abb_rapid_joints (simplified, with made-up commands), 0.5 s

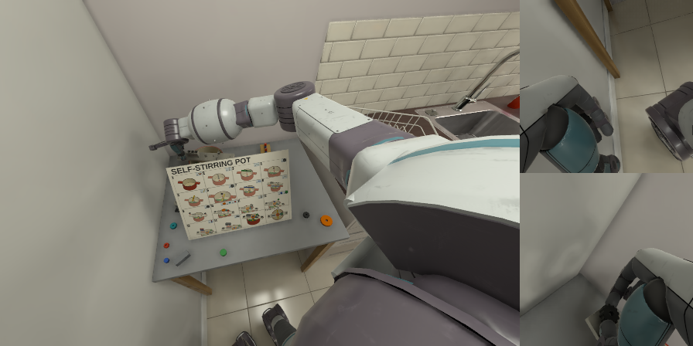R joints 83 29 -97 77 40 -56 76, 848 -103 888, 3 1 -100, 99 -13 3, 8, tips 23 37 133, 27 76 135, 9 56 79. L joints -37 18 -9 114 2 -55 19, 79 221 561, -45 -1 -89, -89 0 45, 30, tips 21 -33 153, 30 -83 154, 6 -83 155. Torso joints 557. Base. Head -36 51. Camera 105 -44 1532, 51 -37 -78, -59 -81 0
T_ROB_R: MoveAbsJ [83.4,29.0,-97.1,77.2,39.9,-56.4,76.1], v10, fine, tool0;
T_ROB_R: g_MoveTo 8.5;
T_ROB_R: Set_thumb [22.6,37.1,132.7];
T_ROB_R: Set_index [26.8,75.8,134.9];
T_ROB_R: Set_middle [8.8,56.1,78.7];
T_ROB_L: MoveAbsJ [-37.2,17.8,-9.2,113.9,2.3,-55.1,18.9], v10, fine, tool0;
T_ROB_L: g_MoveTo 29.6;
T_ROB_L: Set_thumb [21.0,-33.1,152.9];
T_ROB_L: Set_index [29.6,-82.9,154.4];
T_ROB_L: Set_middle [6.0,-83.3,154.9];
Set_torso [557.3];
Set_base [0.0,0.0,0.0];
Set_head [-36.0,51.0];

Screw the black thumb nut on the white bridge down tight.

T_ROB_R: MoveAbsJ [83.2,28.6,-96.6,77.2,39.1,-58.8,78.8], v10, fine, tool0;
T_ROB_R: g_MoveTo 8.0;
T_ROB_R: Set_thumb [22.8,35.9,132.8];
T_ROB_R: Set_index [26.8,75.9,134.0];
T_ROB_R: Set_middle [8.8,56.2,78.7];
T_ROB_L: g_MoveTo 29.8;
T_ROB_L: Set_thumb [21.0,-32.9,153.0];
T_ROB_L: Set_index [29.6,-83.6,154.6];
T_ROB_L: Set_middle [6.0,-83.1,155.3];
Set_base [-0.1,-0.1,0.0];
